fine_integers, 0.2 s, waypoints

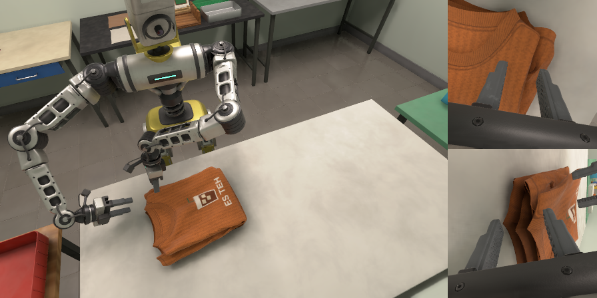R 353 -262 68, -23 85 -47, -12 46 88, 49. L 325 -141 113, 20 -18 -96, -97 -19 -17, 36. Base. Camera 862 19 912, -61 14 -78, 27 96 -4
35346,-26163,6833,3425,-25643,-15315,4910,32514,-14090,11337,23792,-19995,4206,3605,0,0,0

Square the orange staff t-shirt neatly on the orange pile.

35351,-26151,6853,3428,-25642,-15316,4910,32628,-14926,10429,23969,-20022,4616,3605,-19,0,0
